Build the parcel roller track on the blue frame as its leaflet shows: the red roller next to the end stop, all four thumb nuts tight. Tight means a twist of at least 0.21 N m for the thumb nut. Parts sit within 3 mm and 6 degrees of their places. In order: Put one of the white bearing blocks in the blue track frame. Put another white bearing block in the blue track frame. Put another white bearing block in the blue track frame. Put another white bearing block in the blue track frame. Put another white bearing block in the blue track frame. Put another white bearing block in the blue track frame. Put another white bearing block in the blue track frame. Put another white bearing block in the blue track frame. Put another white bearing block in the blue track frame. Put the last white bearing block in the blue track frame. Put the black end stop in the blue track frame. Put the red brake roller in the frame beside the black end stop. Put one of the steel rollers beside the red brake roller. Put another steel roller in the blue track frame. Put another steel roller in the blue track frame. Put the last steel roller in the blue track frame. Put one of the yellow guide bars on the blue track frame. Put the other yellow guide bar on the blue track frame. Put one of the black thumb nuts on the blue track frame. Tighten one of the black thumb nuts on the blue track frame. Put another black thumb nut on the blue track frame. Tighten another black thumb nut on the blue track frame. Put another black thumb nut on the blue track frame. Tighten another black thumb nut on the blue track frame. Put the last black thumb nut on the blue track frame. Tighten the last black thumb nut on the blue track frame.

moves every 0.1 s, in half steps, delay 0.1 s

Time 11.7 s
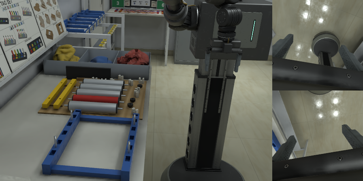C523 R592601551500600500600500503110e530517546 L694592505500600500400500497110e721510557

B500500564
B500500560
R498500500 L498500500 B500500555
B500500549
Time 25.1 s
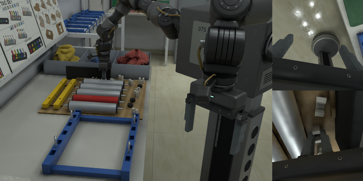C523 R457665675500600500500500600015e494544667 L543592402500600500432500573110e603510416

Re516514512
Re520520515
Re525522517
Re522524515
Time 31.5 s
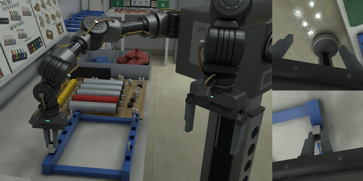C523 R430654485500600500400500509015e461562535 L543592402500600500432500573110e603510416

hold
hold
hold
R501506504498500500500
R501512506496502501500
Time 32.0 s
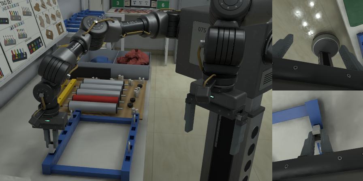C523 R429654486500600500400500509015e461562535 L543592402500600500432500573110e603510416

R499516506496502501500
R499514504
R500516502
R502518502500500500500
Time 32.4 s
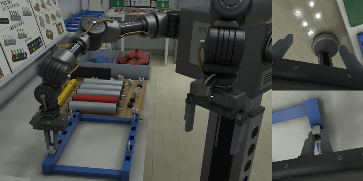C523 R429656486500600497400500509015e459563537 L543592402500600500432500573110e603510416

R500522502
R500522502
R500518502
hold
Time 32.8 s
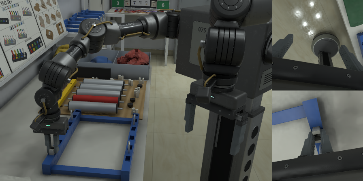C523 R429660486500600497400500509015e459566537 L543592402500600500432500573110e603510416

hold
hold
hold
R501510504500500500519
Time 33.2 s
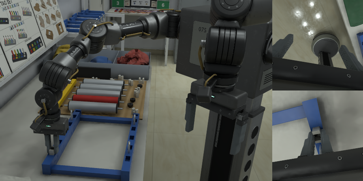C523 R429660486499600497400500509015e460566537 L543592402500600500432500573110e603510416

hold
hold
hold
hold
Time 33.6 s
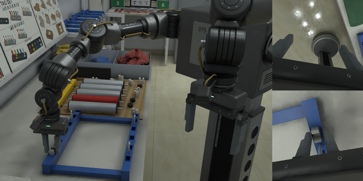C523 R429661487499600497400500509034e459566537 L543592402500600500432500573110e603510416

hold
R500482500
R501458504
R505434518
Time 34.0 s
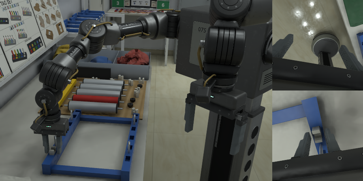C523 R429658487499600497400500509034e459564538 L543592402500600500432500573110e603510416

R511418537
R514420559500506498500
R519436574500518498500
R522458586502530498500
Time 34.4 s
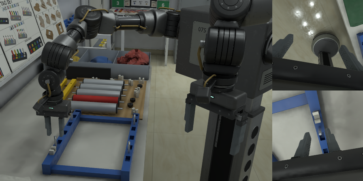C523 R432645495499600497401500512034e454555548 L543592402500600500432500573110e603510416

R523474594502538498500
R525486602502540498500e477478606
R528498611500540498500e482484614
R531504617500538500500e488494613
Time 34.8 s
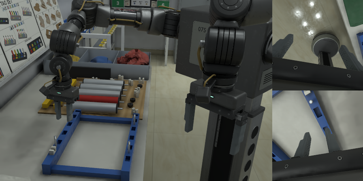C523 R437640516499600497408500539034e447549574 L543592402500600500432500573110e603509416

R531510617502536498500e492508616
R529510617502536498500e500512611
R529512615502536498500e506512612
R531512617502536498500e512514615
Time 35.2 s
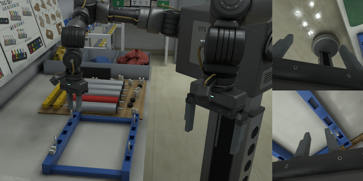C523 R442642536499600498419501558034e446550591 L543592402500600500432500573110e603509416

R531510615500534498500e522514610
R531510617500536500500
R531510617502536500500
R531508615502534498500
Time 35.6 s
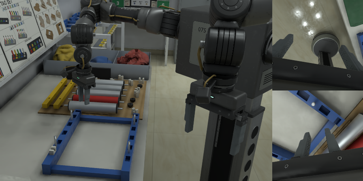C523 R448644559499600498436501576034e450553614 L543592402500600500432500573110e603510416

R528510613502534498500
R529510615500536500500
R531510615500536500500
R531510615500534500500
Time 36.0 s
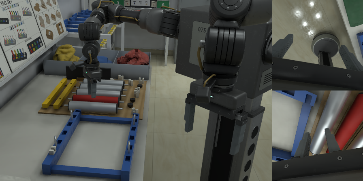C523 R453646582499600498456501590034e460559637 L543592402500600500432500573110e603510416

R531512617502534498500
R530512613502534498500e592524590
R530512613502536498500e599508585
R529510615502536500500e602490576
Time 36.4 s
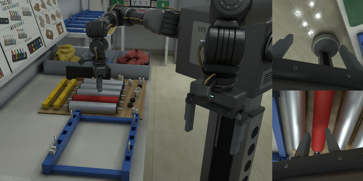C523 R459648604500600498478502598034e478566658 L543591402500600500432500573110e603510416

R529510617502536500500e600474566
R531508615502534500500e597454555 Le500498500
R530508613500534500500e589442540
R528508613500534500500e586442534
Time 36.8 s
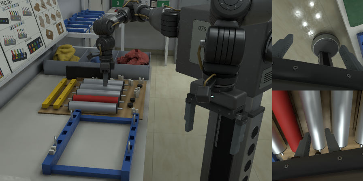C523 R465650628500600499502501600034e498561671 L543592402500600500432500573110e603509416

R527508615500534500500
R529508615502536500500
R531510615502536500500
R531510615502536500500e571496516
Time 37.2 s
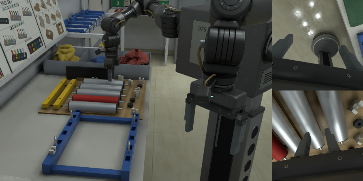C523 R471652650500600500526500597034e514552677 L543592402500600500432500573110e603509416

R531512615500538500500e564502513
R527512607500540500500e554506510
R526510599500540500500
R523512592502536500500
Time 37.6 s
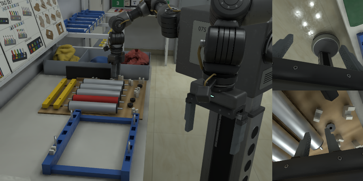C523 R476654672500600499550501586034e526552680 L543591402500600500432500573110e603509416

R522512584502528500500
R516512568502516500500
R514514553
R509512533
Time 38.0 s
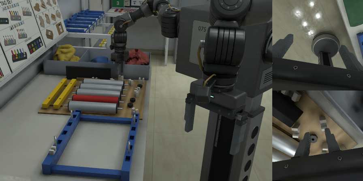C523 R480656688500600500564500577034e531553681 L543592402500600500432500573110e603509416

R504506516
R501502506
hold
hold
hold
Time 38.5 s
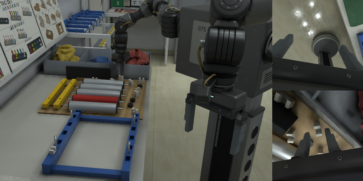C523 R481658691500600500564500577034e530553681 L543592402500600500432500573110e603509416

R502516500
R504532499e500524502
R502538500e503532504
R502534500e496526501
